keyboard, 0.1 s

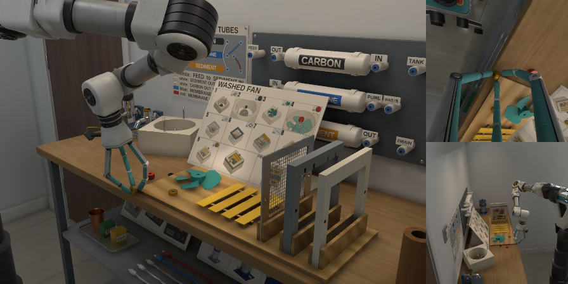R -229 490 1059, 17 97 17, 68 -24 69, 25, tips 0 -19 200, 17 10 200, -16 9 199. Base. Camera 513, 0 32 95, 100 1 0

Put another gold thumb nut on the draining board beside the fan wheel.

-
